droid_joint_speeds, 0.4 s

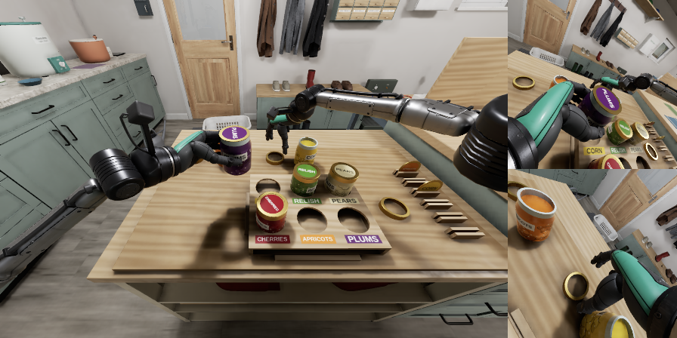R joints 111 24 -109 63 95 -44 13, 711 -85 88, 1 -1 -100, 89 46 1, 88, tips 15 -5 124, 24 99 125, 7 98 125, -10 40 66, -22 39 59. L joints 36 51 -27 133 44 -44 95, 506 46 199, 18 -91 -37, -98 -19 -1, 65, tips 14 -9 124, 21 -89 125, 4 -90 126, -13 -89 122, -27 -84 109. Torso joints 183. Base. Head 0 30. Camera 179 0 435, 75 0 -67, 0 -100 0

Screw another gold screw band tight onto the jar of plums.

[-0.18, -0.04, -0.05, -0.06, -0.10, 0.18, 0.04, 0.09, 0.000, 0.000, 0.000, 0.000, 0.000, 0.000, 0.000, 0.000, 0.000, 0.000, 0.000, 0.000, 0.000, 0.000, 0.000, 0.00, 0.00, 0.00, 0.00, 0.00, 0.00, 0.00, 0.47, 0.000, 0.000, 0.000, 0.000, 0.000, 0.000, 0.000, 0.000, 0.000, 0.000, 0.000, 0.000, 0.000, 0.000, 0.000, -0.001, 0.000, 0.000, 0.000, 0.00, 0.00]
